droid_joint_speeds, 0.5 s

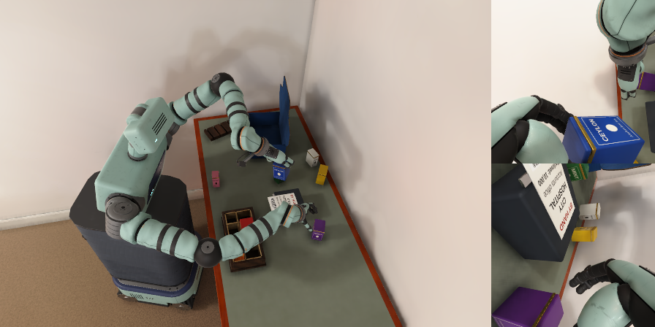R joints 96 37 -67 60 95 -46 -40, 759 -35 862, 61 -8 -79, 13 99 0, 70, tips 13 -2 105, 20 80 105, 6 81 105. L joints 140 46 -95 92 104 -98 81, 617 61 1065, 24 46 -86, -95 30 -11, 42, tips 13 -11 105, 20 -66 106, 5 -65 105. Torso joints 125. Base. Camera 609 -734 1956, -10 65 -75, 99 15 0

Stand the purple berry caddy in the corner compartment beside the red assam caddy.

[-0.07, -0.25, 0.17, -0.49, 0.25, -0.01, -0.62, 0.13, 0.000, 0.000, 0.000, 0.000, 0.000, 0.000, 0.000, 0.000, 0.000, 0.00, 0.00, 0.00, 0.00, 0.00, 0.00, 0.00, 0.66, 0.000, 0.000, 0.000, 0.000, 0.000, 0.000, 0.000, 0.000, 0.000, 0.000, 0.000, 0.000, 0.000]
